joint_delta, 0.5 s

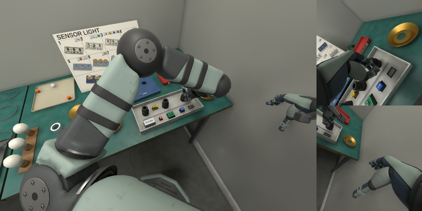R joints 163 -12 -34 121 -42 -12 -15, 470 -255 192, 0 0 -100, 97 23 0, 81, tips 13 -10 103, 18 89 104, 3 90 105, -11 90 102. L joints 125 -8 52 87 72 -6 33, 539 35 70, 0 0 -100, -83 -56 0, 7, tips 12 -29 104, 20 -48 105, 5 -49 105, -9 -36 47. Torso joints 622. Base. Head 22 54. Camera 122 26 546, 54 22 -81, 37 -93 0

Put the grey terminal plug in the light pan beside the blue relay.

L430385466357542437581493t503475489i497513495m499511495r500500500 B500500500
